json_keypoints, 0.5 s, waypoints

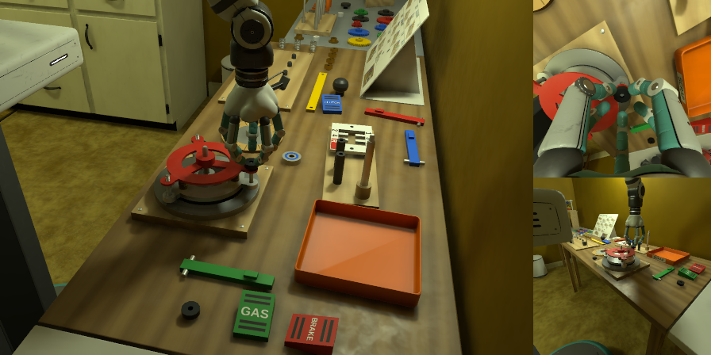R 554 151 124, 0 -1 -100, 21 -98 1, 39, tips 0 -27 146, 27 -8 146, 16 23 146, -16 23 146, -26 -9 146. Camera 787 -616 613, -21 80 -56, 96 27 2
{"arm": {"points": [554.2, 152.1, 244.2, 547.9, 180.3, 124.0, 560.4, 122.4, 124.4], "thumb": [0.0, -27.4, 146.2], "index": [26.7, -8.3, 146.3], "middle": [16.0, 22.5, 146.3], "ring": [-16.1, 22.8, 146.1], "little": [-26.4, -8.6, 146.5]}}

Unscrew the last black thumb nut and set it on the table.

{"arm": {"points": [553.8, 152.0, 222.0, 548.7, 180.9, 102.0, 559.0, 122.7, 102.1], "thumb": [0.0, -27.1, 146.2], "index": [26.7, -8.0, 146.3], "middle": [16.1, 22.5, 146.3], "ring": [-16.2, 22.9, 146.1], "little": [-25.8, -8.1, 146.5]}}
